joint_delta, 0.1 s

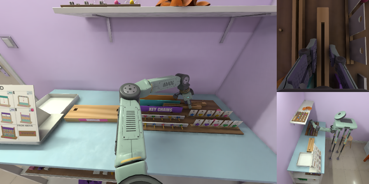R joints -16 100 95 79 65 63 -148, 775 -355 63, 0 -47 -88, -100 1 0, 24. Torso joints 610. Base. Head 3 36. Camera 244 4 556, 81 4 -59, 5 -100 0

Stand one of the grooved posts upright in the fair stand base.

R495541470487468546499489 B500500500
